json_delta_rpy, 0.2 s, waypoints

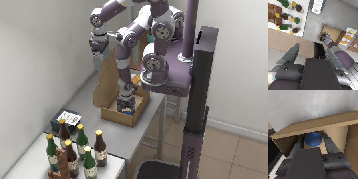R 242 61 33, 0 -1 -100, 99 -13 0, 69. L 301 224 497, 0 -1 -100, 0 -100 1, 94. Base. Camera -228 1487 1443, 22 -74 -63, -96 -28 0

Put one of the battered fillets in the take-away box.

{"right": {"position": {"x": 0.0, "y": -0.1, "z": 0.7}}, "left": {"position": {"x": -0.2, "y": 0.0, "z": 0.1}}, "base": {"forward": 0.2, "left": 0.0, "turn_left": 0.0}}
